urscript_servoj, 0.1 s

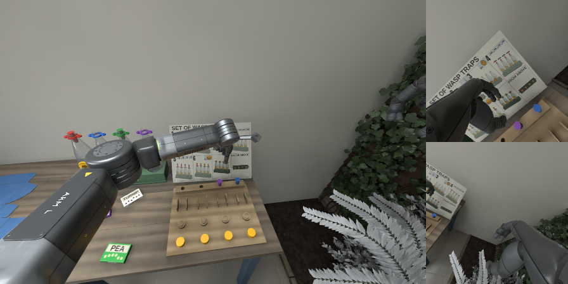R joints 125 79 -78 102 89 -101 26, 378 -441 480, 0 0 -100, 100 -8 0, 52, tips 15 13 124, 24 80 125, 7 80 125, -10 40 66, -21 39 59. L joints 85 5 -87 73 49 -77 69, 579 -58 197, 1 2 -100, -100 3 -1, 39, tips 15 -20 124, 24 -74 126, 6 -74 126, -10 -40 66, -22 -39 59. Torso joints 358. Base. Head 0 36. Camera 83 -3 645, 81 0 -59, 0 -100 0
servoj([2.1760, 1.3848, -1.3592, 1.7811, 1.5490, -1.7559, 0.4565]) # right
rq_move(117) # right
set_thumb([0.015, 0.013, 0.124]) # right
set_index([0.024, 0.080, 0.125]) # right
set_middle([0.007, 0.080, 0.125]) # right
set_ring([-0.010, 0.040, 0.066]) # right
set_little([-0.021, 0.039, 0.059]) # right
servoj([1.4856, 0.0876, -1.5166, 1.2697, 0.8584, -1.3431, 1.2071]) # left
rq_move(151) # left
set_thumb([0.015, -0.020, 0.124]) # left
set_index([0.024, -0.074, 0.126]) # left
set_middle([0.006, -0.074, 0.126]) # left
set_ring([-0.010, -0.040, 0.066]) # left
set_little([-0.022, -0.039, 0.059]) # left
set_torso([0.358])
set_base([0.000, 0.000, 0.0000])
set_head([0.0016, 0.6271])

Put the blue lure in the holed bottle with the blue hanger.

servoj([2.1768, 1.3832, -1.3585, 1.7803, 1.5493, -1.7568, 0.4569]) # right
rq_move(118) # right
servoj([1.4021, 0.0205, -1.5674, 1.1889, 0.8058, -1.2173, 1.1805]) # left
rq_move(150) # left
set_index([0.023, -0.074, 0.125]) # left
set_little([-0.021, -0.039, 0.059]) # left
set_base([0.000, 0.000, 0.0002])
set_head([0.0039, 0.6286])
